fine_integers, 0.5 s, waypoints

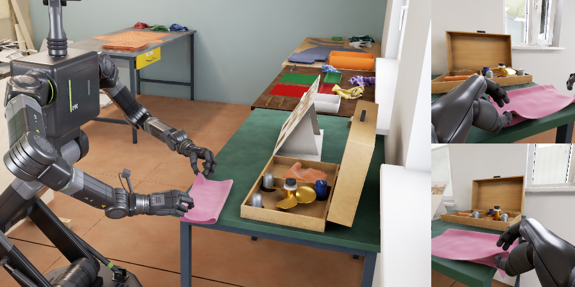R 501 -146 829, 36 70 -61, 87 0 50, 17, tips 15 31 124, 24 62 125, 6 63 125, -10 40 66, -22 39 60. L 489 100 830, 35 -71 -61, -87 0 -50, 16, tips 15 -31 124, 23 -62 125, 6 -62 126, -10 -41 66, -21 -39 60. Base. Camera 942 -1416 1556, -24 90 -36, 96 27 2
50057,-14611,82882,-16766,-20819,-12795,1655,1457,3084,12428,2365,6229,12522,643,6251,12489,-1018,3997,6590,-2172,3877,6000,48925,9996,83008,16615,-20795,12799,1617,1514,-3098,12413,2345,-6196,12515,622,-6235,12556,-986,-4053,6568,-2148,-3888,5993,0,0,0

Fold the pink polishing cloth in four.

47826,-19204,83052,-16765,-20815,-12794,1667,1454,3098,12427,2360,6250,12496,644,6293,12476,-1023,3987,6593,-2145,3878,6001,46647,14777,84330,16754,-20606,12350,1619,1470,-3056,12474,2346,-6188,12516,629,-6228,12572,-988,-4054,6584,-2126,-3889,5996,-9,0,1
